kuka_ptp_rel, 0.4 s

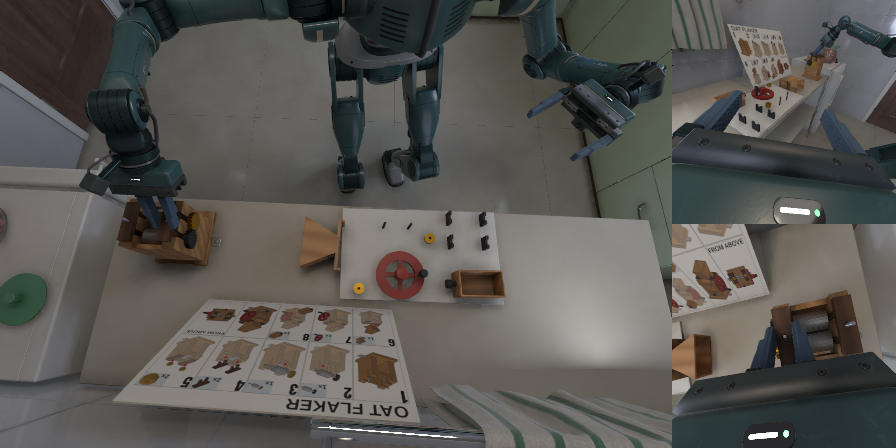R joints 118 95 -103 99 -100 72 16, 450 -561 178, 55 -12 -83, -20 -98 1, 23. L joints 1 33 22 122 -67 76 -53, 389 218 190, 35 -93 -7, -93 -34 -10, 110. Torso joints 305. Base. Camera 673 -250 739, -29 2 -96, 14 99 -2

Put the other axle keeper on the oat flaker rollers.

R: PTP_REL {A1 5.79, A2 0.60, A3 -6.65, A4 0.34, A5 -0.83, A6 -0.77, A7 0.06}
R: GRIP(12.6)
L: PTP_REL {A1 0.03, A2 0.03, A3 0.01, A4 0.03, A5 0.01, A6 -0.01, A7 0.06}
